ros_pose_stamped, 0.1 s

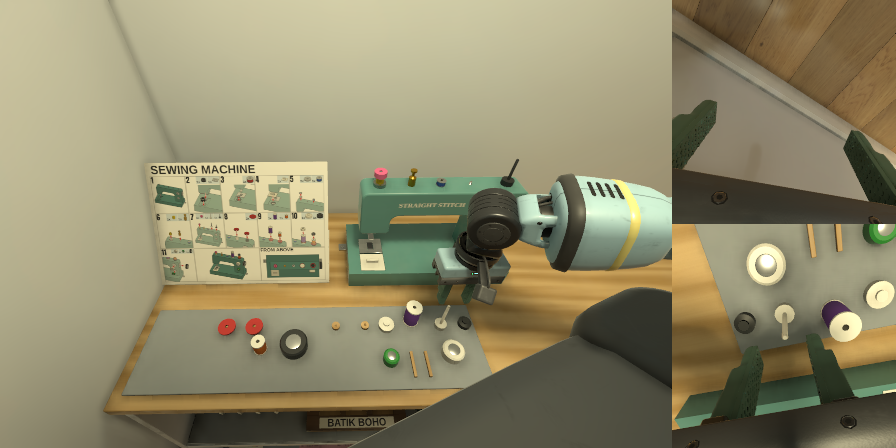R 364 -369 891, 0 0 -100, 34 94 0, 39. L 46 355 372, 3 12 -99, -100 1 -3, 110. Base. Head -22 43. Camera 151 -31 1391, 68 -27 -68, -38 -93 0
right_pose: {position: {x: 0.3643, y: -0.3695, z: 0.8910}, orientation: {x: 0.174, y: 0.985, z: -0.001, w: 0.002}}
right_gripper: {position: 0.0387}
left_pose: {position: {x: 0.0458, y: 0.3551, z: 0.3720}, orientation: {x: -0.704, y: 0.708, z: 0.031, w: 0.051}}
left_gripper: {position: 0.1100}
base: {forward: 0.0000, left: 0.0000, turn_left: 0.000}
head: {pan: -0.385, tilt: 0.751}

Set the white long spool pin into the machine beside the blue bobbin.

right_pose: {position: {x: 0.3638, y: -0.3682, z: 0.8850}, orientation: {x: 0.153, y: 0.988, z: -0.001, w: 0.002}}
base: {forward: 0.0001, left: 0.0002, turn_left: 0.000}
